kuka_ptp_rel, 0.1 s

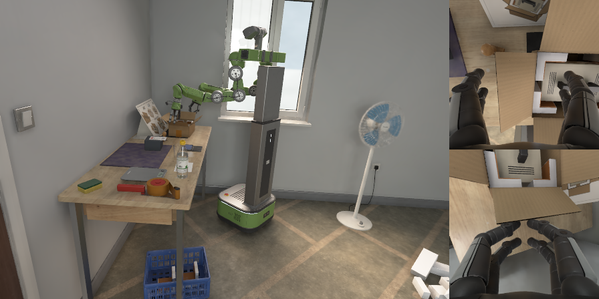R joints -28 24 46 28 46 -96 24, 595 164 154, 13 40 -91, 82 48 33, 9, tips 18 -13 147, 18 13 147, -18 13 147, -18 -13 147. L joints 40 -14 83 35 41 -120 127, 443 497 155, 10 8 -99, 59 -81 0, 126, tips 18 74 147, 18 -74 147, -18 -74 146, -18 74 146. Torso joints 767. Base. Camera -1229 1847 657, 60 -73 -33, -75 -65 6

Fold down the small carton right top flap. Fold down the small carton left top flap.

R: PTP_REL {A1 -0.84, A2 -0.50, A3 0.74, A4 0.01, A5 1.49, A6 0.16, A7 1.18}
R: GRIP(9.9)
L: PTP_REL {A1 -0.62, A2 -0.08, A3 -0.06, A4 -0.05, A5 -0.21, A6 0.44, A7 0.15}
